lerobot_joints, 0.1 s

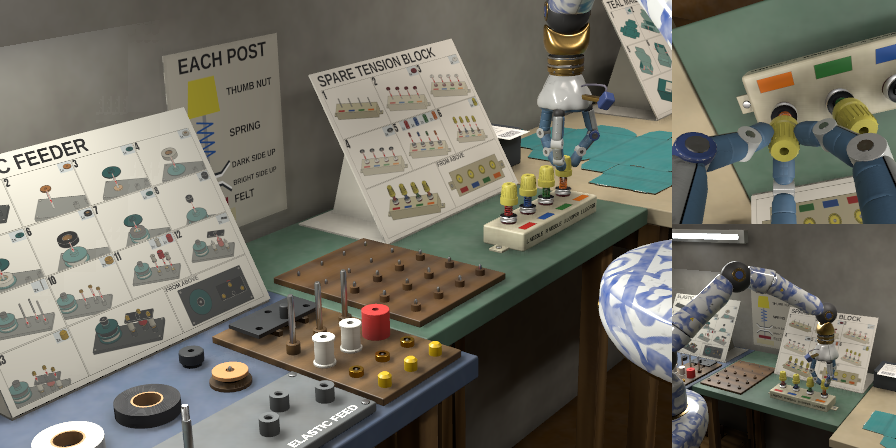R joints 37 47 -23 78 20 59 -95, 408 -429 94, -1 0 -100, 85 52 0, 18, tips 0 -17 146, 15 8 146, -14 8 146. Torso joints 521. Base. Camera -35 1266 582, 44 -84 -32, -89 -45 -4
{"j1.pos": 36.6, "j2.pos": 47.2, "j3.pos": -23.4, "j4.pos": 78.5, "j5.pos": 19.8, "j6.pos": 58.8, "j7.pos": -95.1, "grip.pos": 13, "thumb_x.pos": 0.0, "thumb_y.pos": -17.4, "thumb_z.pos": 145.7, "index_x.pos": 15.4, "index_y.pos": 8.3, "index_z.pos": 146.1, "middle_x.pos": -13.7, "middle_y.pos": 7.7, "middle_z.pos": 145.8, "t1.pos": 521.1, "forward.pos": 0.0, "left.pos": 0.0, "turn_left.pos": 0.0}

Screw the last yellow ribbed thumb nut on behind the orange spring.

{"j1.pos": 33.0, "j2.pos": 48.4, "j3.pos": -29.2, "j4.pos": 78.5, "j5.pos": 24.4, "j6.pos": 59.9, "j7.pos": -69.9, "grip.pos": 2, "thumb_x.pos": 0.0, "thumb_y.pos": -2.6, "thumb_z.pos": 137.9, "index_x.pos": -3.3, "index_y.pos": -3.5, "index_z.pos": 134.3, "middle_x.pos": 3.2, "middle_y.pos": -1.6, "middle_z.pos": 135.9, "t1.pos": 521.1, "forward.pos": -0.1, "left.pos": 0.0, "turn_left.pos": 0.0}
